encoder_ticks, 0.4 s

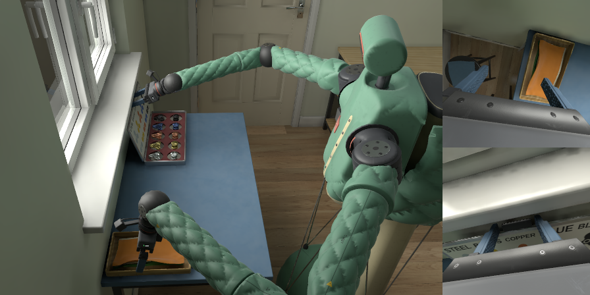R joints 74 51 -82 89 31 -32 55, 1035 -328 231, 89 18 -42, 20 -98 0, 73. L joints 73 71 -74 111 73 -81 50, 748 475 213, 26 5 -97, 20 -98 0, 110. Torso joints 634. Base. Camera 427 1175 1217, 10 -77 -63, -99 -14 2
2892,2632,1119,3065,2406,1684,2677,73,2877,2861,1203,3306,2877,1126,2621,110,634,0,0,2048

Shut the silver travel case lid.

2891,2624,1119,3052,2406,1688,2674,73,2877,2861,1203,3306,2877,1126,2621,110,634,0,0,2048
